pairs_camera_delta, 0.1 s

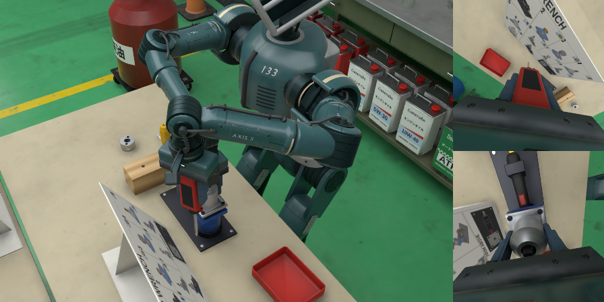R -52 116 1372, 1 73 69, 85 -37 38, 58. L -72 88 1070, 2 72 70, -88 -32 36, 42. Base. Camera 1163, -1 -73 -68

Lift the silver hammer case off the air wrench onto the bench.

R: position x=+0 y=-2 z=-2 grip=-15 | L: position x=+0 y=-1 z=+0 grip=-15 | base forward=+0 left=+0 turn_left=+0.0
